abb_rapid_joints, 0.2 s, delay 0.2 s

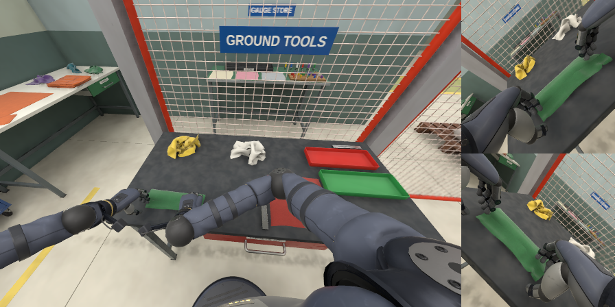R joints 57 6 -98 106 11 -104 105, 428 63 892, 15 -2 -99, 98 -13 16, 54, tips 15 13 125, 21 82 125, 4 81 125, -12 80 122, -28 85 109. L joints 74 68 -109 112 31 -22 51, 498 247 892, 14 -8 -99, -84 51 -16, 26, tips 15 -26 124, 21 -67 125, 4 -67 125, -13 -68 121, -28 -69 109. Torso joints 765. Base. Head -15 45. Camera 129 -21 1479, 68 -18 -71, -26 -97 0
T_ROB_R: MoveAbsJ [57.0,6.2,-97.8,106.4,11.3,-103.9,104.8], vmax, fine, tool0;
T_ROB_R: g_MoveTo 53.6;
T_ROB_R: Set_thumb [14.8,12.7,124.8];
T_ROB_R: Set_index [21.3,81.8,125.3];
T_ROB_R: Set_middle [4.0,80.8,125.3];
T_ROB_R: Set_ring [-12.5,80.2,121.8];
T_ROB_R: Set_little [-27.8,85.2,109.3];
T_ROB_L: MoveAbsJ [74.0,68.0,-108.9,112.1,30.5,-22.1,50.6], vmax, fine, tool0;
T_ROB_L: g_MoveTo 26.1;
T_ROB_L: Set_thumb [15.0,-26.1,124.1];
T_ROB_L: Set_index [20.9,-67.2,125.3];
T_ROB_L: Set_middle [4.1,-67.3,125.2];
T_ROB_L: Set_ring [-12.6,-67.7,121.4];
T_ROB_L: Set_little [-27.8,-69.4,109.2];
Set_torso [765.4];
Set_base [0.0,0.0,0.0];
Set_head [-14.9,45.0];

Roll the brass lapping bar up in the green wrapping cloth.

T_ROB_R: MoveAbsJ [58.2,3.8,-92.2,103.3,16.2,-106.0,103.3], vmax, fine, tool0;
T_ROB_R: g_MoveTo 65.8;
T_ROB_R: Set_thumb [14.8,6.2,124.6];
T_ROB_R: Set_index [21.3,86.8,125.2];
T_ROB_R: Set_middle [4.0,87.7,125.2];
T_ROB_R: Set_ring [-12.5,88.0,121.8];
T_ROB_R: Set_little [-27.5,89.9,109.0];
T_ROB_L: MoveAbsJ [88.8,68.8,-119.1,109.5,54.3,-21.0,32.1], vmax, fine, tool0;
T_ROB_L: g_MoveTo 26.4;
T_ROB_L: Set_thumb [15.0,-25.9,124.2];
T_ROB_L: Set_index [21.0,-68.0,125.2];
T_ROB_L: Set_middle [4.1,-67.2,125.2];
T_ROB_L: Set_ring [-12.8,-67.4,121.5];
T_ROB_L: Set_little [-28.2,-70.2,109.5];
Set_base [-0.1,0.0,0.0];
Set_head [-14.8,45.1];
